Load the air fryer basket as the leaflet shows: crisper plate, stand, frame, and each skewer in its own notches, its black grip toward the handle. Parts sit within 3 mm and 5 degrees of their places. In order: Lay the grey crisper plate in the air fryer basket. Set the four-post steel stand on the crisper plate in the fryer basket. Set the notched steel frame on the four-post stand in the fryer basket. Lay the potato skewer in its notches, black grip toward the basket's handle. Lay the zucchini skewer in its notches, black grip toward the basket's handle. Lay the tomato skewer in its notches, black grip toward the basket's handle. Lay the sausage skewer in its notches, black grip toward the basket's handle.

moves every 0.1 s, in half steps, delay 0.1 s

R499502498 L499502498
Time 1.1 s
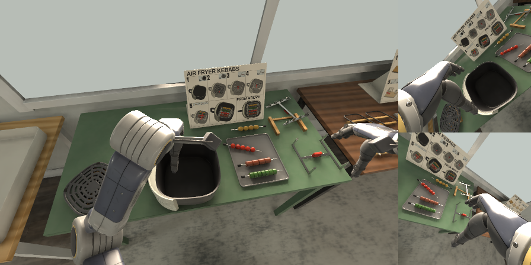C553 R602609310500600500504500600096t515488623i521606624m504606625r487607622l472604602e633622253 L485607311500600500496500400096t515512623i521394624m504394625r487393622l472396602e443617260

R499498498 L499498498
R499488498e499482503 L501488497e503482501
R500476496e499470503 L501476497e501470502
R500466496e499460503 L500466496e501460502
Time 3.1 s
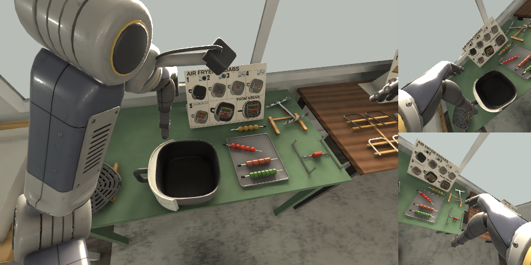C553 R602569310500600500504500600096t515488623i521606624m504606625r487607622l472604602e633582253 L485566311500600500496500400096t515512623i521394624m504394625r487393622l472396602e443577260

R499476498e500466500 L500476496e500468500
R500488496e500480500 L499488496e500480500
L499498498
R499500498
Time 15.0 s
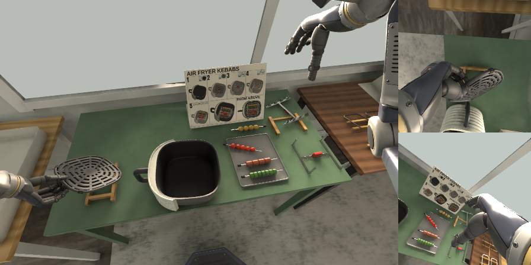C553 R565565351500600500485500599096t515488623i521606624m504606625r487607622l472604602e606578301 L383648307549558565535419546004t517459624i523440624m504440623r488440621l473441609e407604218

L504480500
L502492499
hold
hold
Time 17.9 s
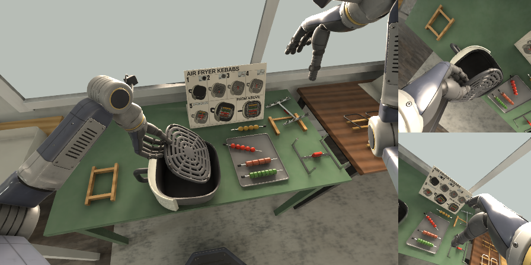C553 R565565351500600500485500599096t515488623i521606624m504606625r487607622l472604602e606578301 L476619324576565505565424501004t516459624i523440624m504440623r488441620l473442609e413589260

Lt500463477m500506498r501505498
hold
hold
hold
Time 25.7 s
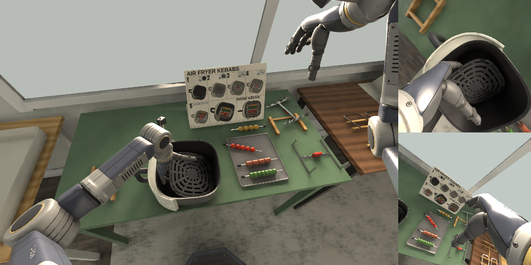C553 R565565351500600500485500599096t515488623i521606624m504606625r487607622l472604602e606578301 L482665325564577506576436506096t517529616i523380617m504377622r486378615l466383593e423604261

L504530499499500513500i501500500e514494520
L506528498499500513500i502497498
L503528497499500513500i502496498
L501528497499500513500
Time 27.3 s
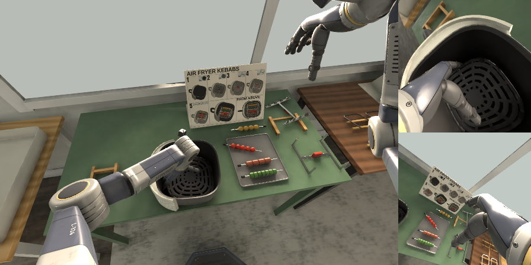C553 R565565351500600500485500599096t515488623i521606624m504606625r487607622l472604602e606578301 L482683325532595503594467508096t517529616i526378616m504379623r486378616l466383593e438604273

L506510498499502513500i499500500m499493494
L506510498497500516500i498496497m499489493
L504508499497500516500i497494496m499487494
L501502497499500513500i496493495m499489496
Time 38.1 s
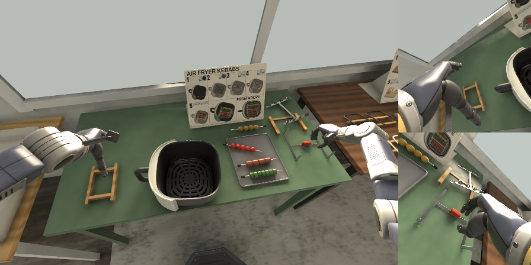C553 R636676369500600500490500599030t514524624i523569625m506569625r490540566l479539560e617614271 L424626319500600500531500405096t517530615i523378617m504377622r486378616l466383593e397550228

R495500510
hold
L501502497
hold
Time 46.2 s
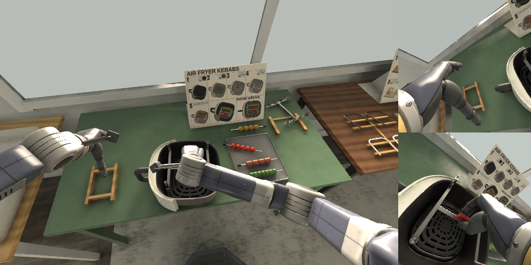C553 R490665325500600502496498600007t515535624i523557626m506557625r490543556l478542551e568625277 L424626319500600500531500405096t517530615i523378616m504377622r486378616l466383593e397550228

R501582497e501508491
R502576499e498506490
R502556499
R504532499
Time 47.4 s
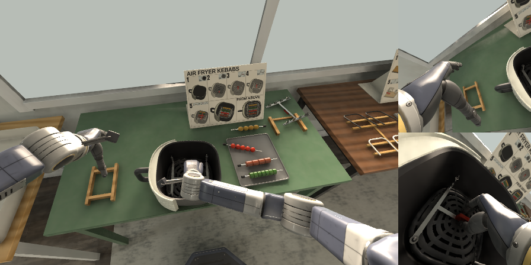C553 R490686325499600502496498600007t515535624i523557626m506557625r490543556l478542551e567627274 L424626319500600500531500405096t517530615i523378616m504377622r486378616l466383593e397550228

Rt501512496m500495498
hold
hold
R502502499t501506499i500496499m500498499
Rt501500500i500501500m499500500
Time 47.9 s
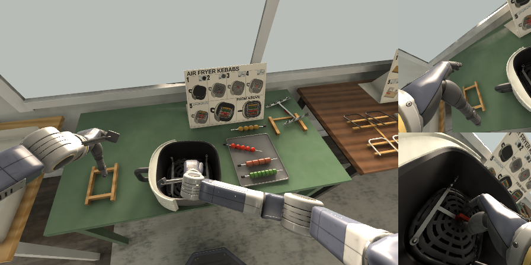C553 R490686325499600502496498600009t515534625i524557626m506558625r490543556l478542551e567627274 L424626319500600500531500405096t517530615i523378616m504377622r486378616l466383593e397550228

Rt500499500i500502500m500501500
Rt500498500i499503500m500503500
Rt500497500i500504500m500504500
Rt500496500i500506500m500504500r500499502l500499501
Rt500498500i500504500m500503500r500499504l501497503
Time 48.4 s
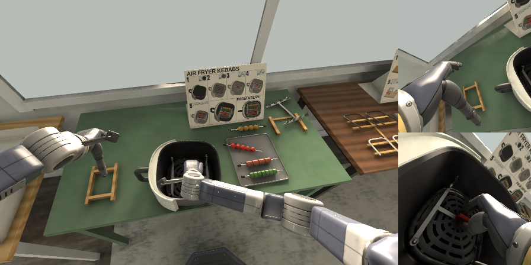C553 R490686325499600502496498600015t515531625i523561626m506562625r490543556l478542551e567627274 L424626319500600500531500405096t517530615i523378616m504377622r486378616l466383593e397550228

Rt500499500i500502500m500502500l500499504
Rr500499506l501499503
Rl501500505
Rr500499504
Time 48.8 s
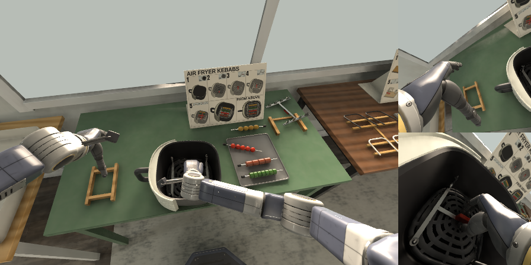C553 R490686325499600502496498600019t515529625i523564626m506564625r490541563l479539556e567627274 L424626319500600500531500405096t517530615i523378616m504377622r486378616l466383593e397550228

Rr500500502l500500503
Rr500500502l500500502
hold
hold
R501478497
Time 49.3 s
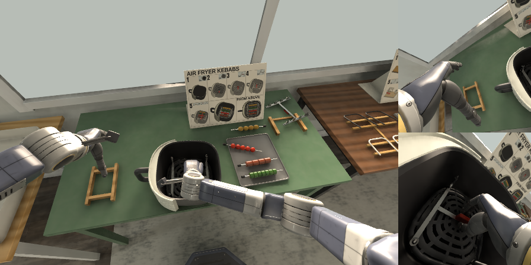C553 R490686325499600502496498600019t515529625i523564626m506564625r490541566l478539560e567627274 L424626319500600500531500405096t517530615i523378616m504377622r486378616l466383593e397550228

R501450497
R504416499
R504388499e500482530
R504378499e493474539
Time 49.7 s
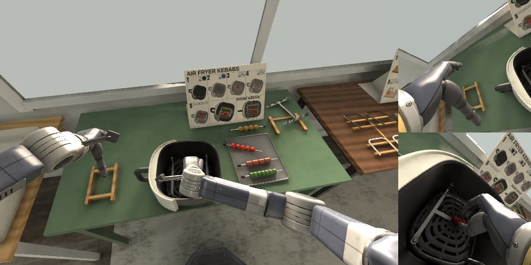C553 R490668325499600503496497600019t515529625i523564626m506564625r490541566l478539560e569626276 L424626319500600500531500405096t517530615i523378616m504377622r486378616l466383593e397550228

R501386497e486472537
R501410497e484474532
R501436497e486478525
R501464497e489484517
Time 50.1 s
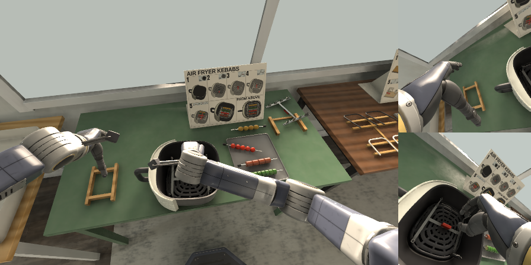C553 R490647325499600503496497600019t515529625i523564626m506564625r490541566l478539560e566621282 L424626319500600500531500405096t517530615i523378616m504377622r486378616l466383593e397550228

R501484497
R502494499
hold
R504502499
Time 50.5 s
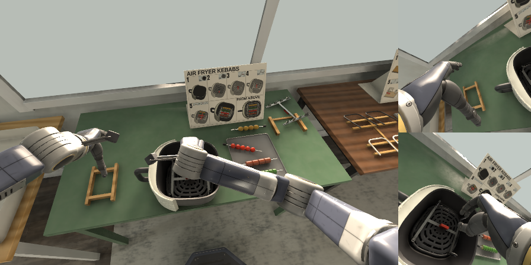C553 R490645325499600502496498600019t515529625i523564626m506564625r490541566l478539560e566620283 L424626319500600500531500405096t517530615i523378616m504377622r486378616l466383593e397550228

hold
B501499501
B505494507
B513485519
B522475532
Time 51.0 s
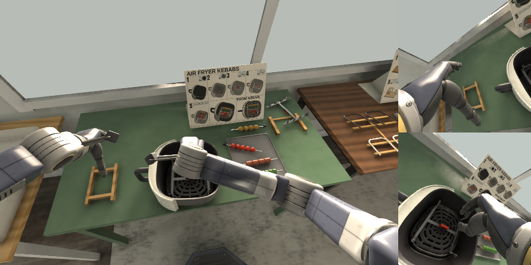C553 R490645326500600503494497600019t515529625i523564626m506564625r490541566l478539560e567620288 L424626318500600500533500406096t517530615i523378616m504377622r486378616l466383593e399550228

B530467542
B536461550
B539457555
B540456556
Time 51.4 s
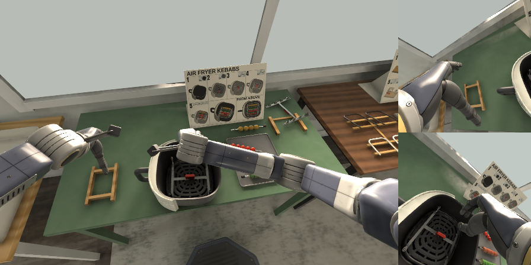C553 R487645339499600502479498598019t515529625i523564626m506564625r490541566l478539560e568620311 L423626321500600500547500412096t517530615i523378616m504377622r486378616l466383593e411550227

B539458554
B534463549
B528469540
B520477529
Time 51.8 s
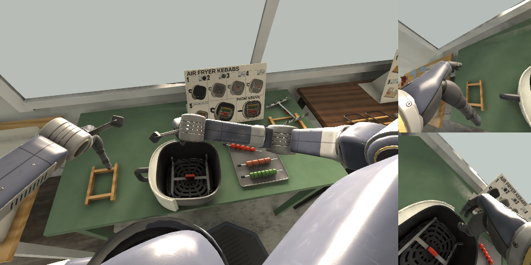C553 R481645349499600502465498594019t515529625i523564626m506564625r490541566l478539560e565620334 L421626323500600500559500419096t517530615i523378616m504377622r486378616l466383593e423550227

B511487516
hold
hold
hold
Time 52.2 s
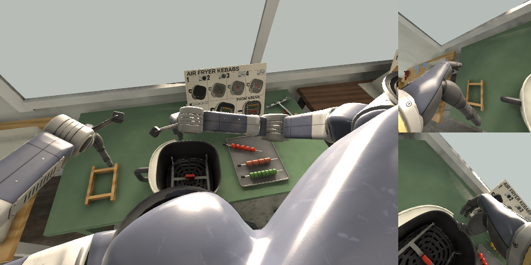C553 R480645352499600502462498592019t515529625i523564626m506564625r490541566l478539560e565620338 L420626323500600500562500422096t517530615i523378616m504377622r486378616l466383593e426550227

hold
hold
hold
hold
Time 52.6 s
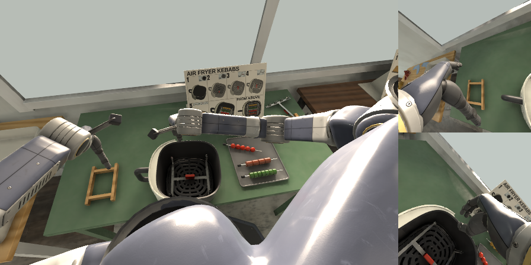C553 R479645351499600502462498592019t515529625i523564626m506564625r490541566l478539560e565620338 L420626322500600500562500422096t517530615i523378616m504377622r486378616l466383593e425550228

hold
hold
R521500509500506500500t500495500i500505500m500505500 L490500491500498500500
R545502524500512500500 L475502484500496500500
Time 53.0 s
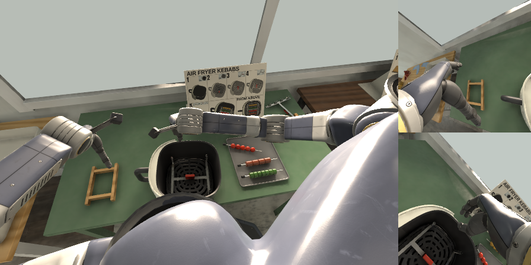C553 R480645351499600502462498592020t515529625i523564626m506564625r490541566l478539560e566621338 L419626322500600500562500422096t517530615i523378616m504377622r486378616l466383593e426550227

R572502539502522499500 L456502474500492500500
R595502550502528499500 L446500465500490500500e510492471
R605502552502532499500 L451500467501492502500e510488475
R608502554501532497500 L465500475501494502500
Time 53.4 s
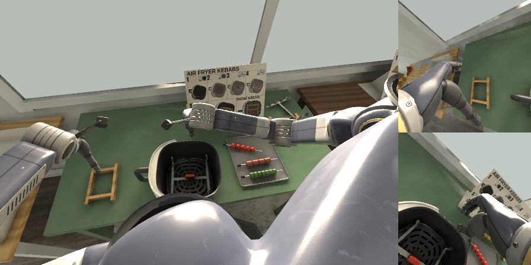C553 R497645361499600503479497598029t515525625i523569626m506569625r490541566l478539560e578626335 L408626316500600500567500426096t517530615i523378616m504377622r486378616l466383593e427549221

R609502557501532497500e555514488 L480500486500496500500
R609504557501534497500 L492500495
R609506557501534497500
R607506558500532496500
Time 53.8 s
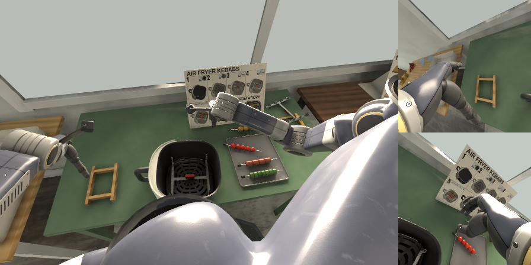C553 R521645373501600503505497600029t515525625i523569626m506569625r490541566l478539560e590631329 L404626314500600500569500427096t517530615i523378616m504377622r486378616l466383593e428549220

R606508556500532496500e536506482
R606508556501532497500e533504485
R608508556501532497500e527504488
R608510556500534496500e523502493
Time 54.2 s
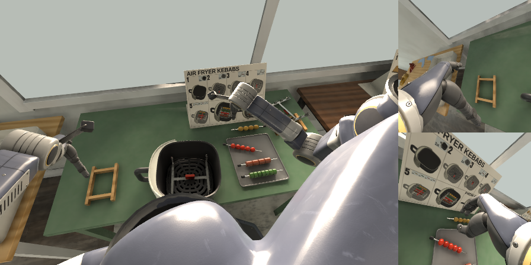C553 R548647387504600503532496595029t515524625i523569626m506569625r490541566l478539560e598633324 L404626314500600500569500427096t517530615i523378616m504377622r486378616l466383593e428549220

R606510556500534496500e521498499
R606508556501532497500e521494505
R606508556501532497500
R606508556501532497500
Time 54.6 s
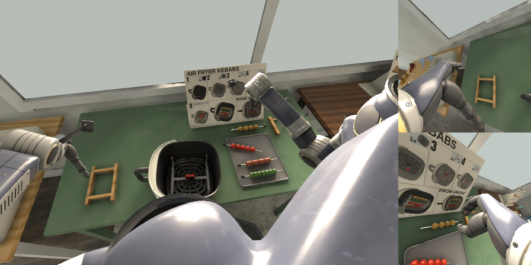C553 R569648397507600501552495585029t515524625i523569626m506569625r490541566l478539560e603632323 L404626314500600500569500427096t517530615i523378616m504377622r486378616l466383593e428549220

R606508556501532497500
R606510556501532497500e522480530
R606508556500532496500e525476538
R608508556500534496500e522474541
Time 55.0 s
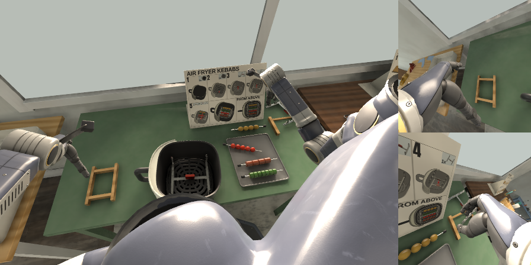C553 R593650410509600499571494570029t515524625i523569626m506569625r490541566l478539560e607629329 L404626314500600500569500427096t517530615i523378616m504377622r486378616l466383593e428549220

R606508556501534497500e518470542
R604512555501532497500e517466545
R599528553501530497500e514466542
R588548546501526497500e508470538
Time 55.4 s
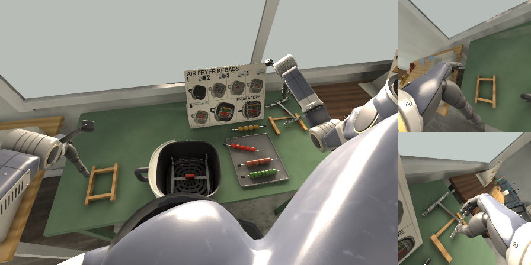C553 R616652422510599497587493549029t515524625i523569626m506569625r490541566l478539560e611622338 L404626314500600500569500427096t517530615i523378616m504377622r486378616l466383593e428549220

R559576531501516497500e498482524
R529594515502508499500e491494510
R510584503
R499562498502500499500
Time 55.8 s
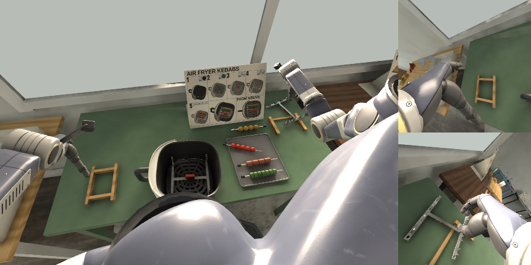C553 R628669428510599495592492539029t515524625i523569626m506569625r490541566l478539560e610620341 L404626314500600500569500427096t517530615i523378616m504377622r486378616l466383593e428549220

R497536499
R497518499502500499500
hold
hold
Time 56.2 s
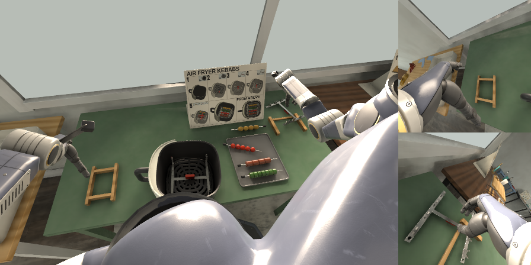C553 R627676428511599496592491539029t515524625i523569626m506569625r490541566l478539560e609620341 L404626314500600500569500427096t517530615i523378616m504377622r486378616l466383593e428549220

hold
hold
hold
R499502498
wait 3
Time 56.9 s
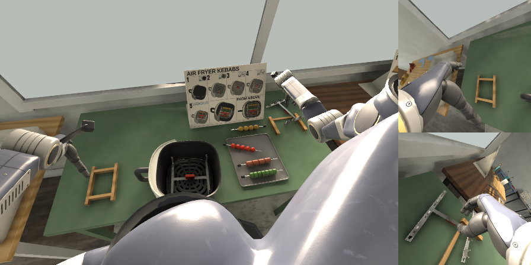C553 R627676428511599496592491539029t515524625i523569626m506569625r490541566l478539560e609620341 L404626314500600500569500427096t517530615i523378616m504377622r486378616l466383593e428549220

R502512499
R503522501
R501534502502500499500
R501542504
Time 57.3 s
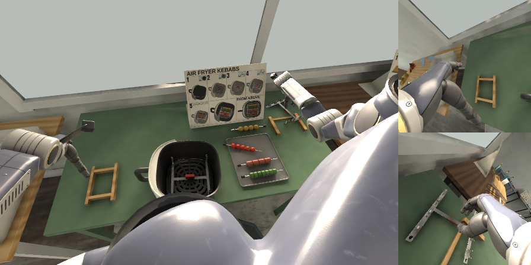C553 R627680428511599497592491539029t515524625i523569626m506569625r490541566l478539560e608620342 L404626314500600500569500427096t517530615i523378616m504377622r486378616l466383593e428549220

R501544502
R502536499
R501528497
R502520499
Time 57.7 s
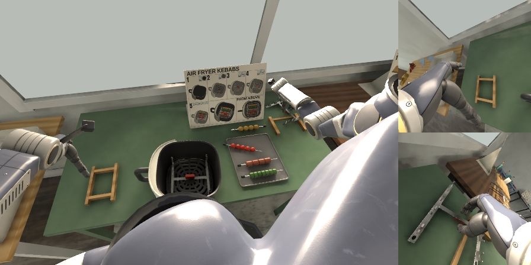C553 R627688429511599497592491539029t515524625i523569626m506569625r490541566l478539560e605619344 L404626314500600500569500427096t517530615i523378616m504377622r486378616l466383593e428549220

R502512499
hold
R500502500
hold
hold
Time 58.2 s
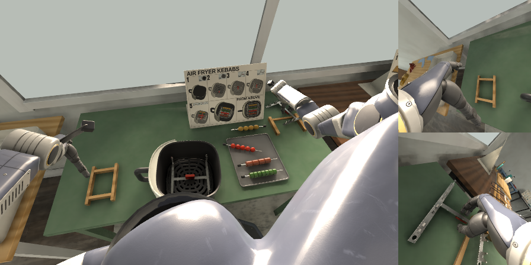C553 R627690429511599497592491539029t515524625i523569626m506569625r490541566l478539560e605618345 L404626314500600500569500427096t517530615i523378616m504377622r486378616l466383593e428549220

hold
Rt500507500i500494500m500495500
hold
Rt500506500i500494500m500495500
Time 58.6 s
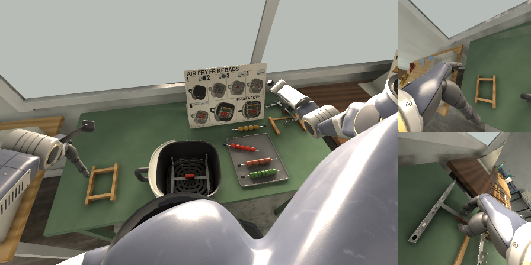C553 R627690429511599497592491539019t515530625i523564626m506565625r490541566l478539560e605618345 L404626314500600500569500427096t517530615i523378616m504377622r486378616l466383593e428549220

Rt500505500i500494500m500495500
Rt500505500i500494500m500495500
Rt500505500i500493500m500495500
Rt500505500i500497500m500495500
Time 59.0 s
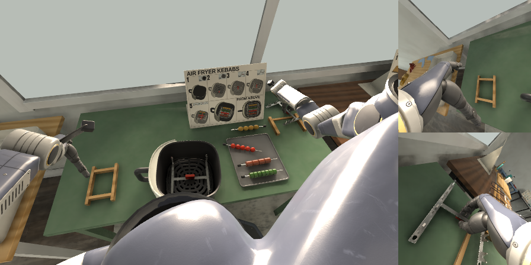C553 R627690429511599497592491539008t515535625i524558626m506559625r490541566l478539560e605618345 L404626314500600500569500427096t517530615i523378616m504377622r486378616l466383593e428549220

Ri500499499m500495500
Rt500503499i500495499m500499500
Rt501507497i499493498m500498498r500500499l500500499
Rt501511496i498491497m500496497r500500497l501500497
